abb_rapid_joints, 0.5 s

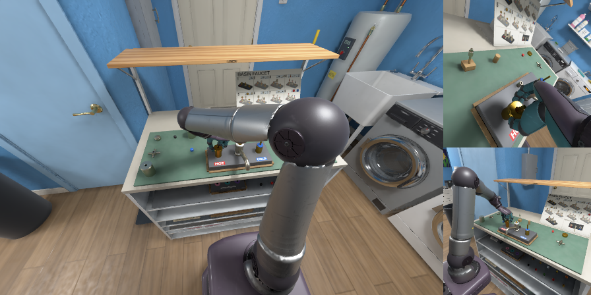R joints -1 18 32 98 -47 77 113, 491 100 96, 1 1 -100, 43 -90 0, 33, tips 14 23 124, 24 69 125, 7 72 125, -10 43 56, -22 42 51. Torso joints 553. Base. Head -7 46. Camera 21 144 579, 69 -9 -72, -13 -99 0
MoveAbsJ [-1.5,17.7,32.0,98.2,-47.2,77.4,113.0], vmax, fine, tool0;
g_MoveTo 32.6;
Set_thumb [13.5,22.7,124.1];
Set_index [24.4,69.0,124.9];
Set_middle [7.2,71.5,125.2];
Set_ring [-10.2,43.0,56.0];
Set_little [-21.9,41.7,50.9];
Set_torso [552.5];
Set_base [0.0,0.0,0.0];
Set_head [-7.5,45.8];

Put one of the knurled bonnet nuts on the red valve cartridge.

MoveAbsJ [-7.6,32.4,24.0,77.0,-31.1,105.9,151.0], vmax, fine, tool0;
g_MoveTo 17.6;
Set_thumb [18.3,49.6,116.1];
Set_index [22.2,57.5,122.0];
Set_middle [6.2,57.5,120.2];
Set_ring [-10.5,42.4,55.9];
Set_little [-21.2,40.9,51.4];
Set_base [0.1,-0.1,0.0];
